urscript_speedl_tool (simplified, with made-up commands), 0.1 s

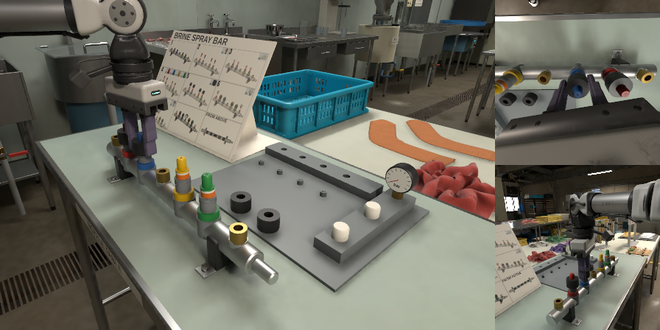R -193 242 564, -1 100 -1, -80 0 61, 37. Base. Camera 351, 0 45 89, 100 -1 0

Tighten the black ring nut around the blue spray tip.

speedl(in_tool([0.000, 0.000, 0.000, 0.00, 0.00, 0.02]), a=5)
rq_move(142)
set_base([0.000, 0.000, 0.00])
